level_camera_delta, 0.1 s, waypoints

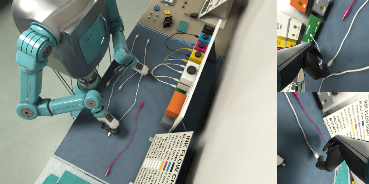R -86 1056 276, -16 93 -34, 91 0 -42, 11, tips 17 28 106, 18 66 108, 6 43 74. L 85 1055 631, 14 93 34, -92 0 39, 11, tips 18 -29 106, 17 -65 108, 6 -43 74. Base. Camera 1088, 5 90 43, 100 -6 0

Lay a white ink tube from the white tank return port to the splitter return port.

R500506500500500501501t500500499i500500500m500501501 L500506500501501499501t500501500i500500499m500500499 B500501500
